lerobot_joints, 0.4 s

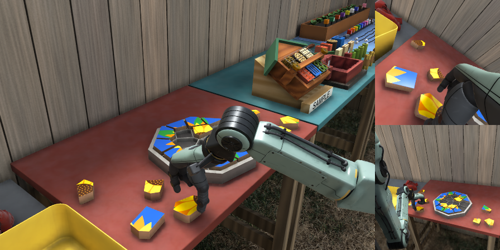R joints -25 -4 117 -22 -83 35, 510 132 53, 0 0 -100, 97 -24 0, 47, tips 19 11 149, 19 101 150, 8 52 89, -13 48 80. Torso joints 727. Base. Camera 96 667 606, 54 -70 -47, -79 -61 0
{"j1.pos": -25.0, "j2.pos": -4.2, "j3.pos": 117.3, "j4.pos": -22.4, "j5.pos": -83.1, "j6.pos": 35.4, "grip.pos": 41, "thumb_x.pos": 19.0, "thumb_y.pos": 10.8, "thumb_z.pos": 148.6, "index_x.pos": 19.4, "index_y.pos": 101.4, "index_z.pos": 149.9, "middle_x.pos": 8.1, "middle_y.pos": 52.3, "middle_z.pos": 89.1, "ring_x.pos": -13.3, "ring_y.pos": 48.4, "ring_z.pos": 79.8, "t1.pos": 727.5, "forward.pos": 0.0, "left.pos": 0.0, "turn_left.pos": 0.0}

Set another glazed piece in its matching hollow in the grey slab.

{"j1.pos": -25.0, "j2.pos": -5.1, "j3.pos": 115.1, "j4.pos": -22.6, "j5.pos": -80.1, "j6.pos": 36.7, "grip.pos": 31, "thumb_x.pos": 19.1, "thumb_y.pos": 18.5, "thumb_z.pos": 148.6, "index_x.pos": 19.4, "index_y.pos": 93.3, "index_z.pos": 150.0, "middle_x.pos": 8.1, "middle_y.pos": 52.3, "middle_z.pos": 89.2, "ring_x.pos": -13.3, "ring_y.pos": 48.5, "ring_z.pos": 79.9, "t1.pos": 727.5, "forward.pos": 0.1, "left.pos": 0.0, "turn_left.pos": 0.0}
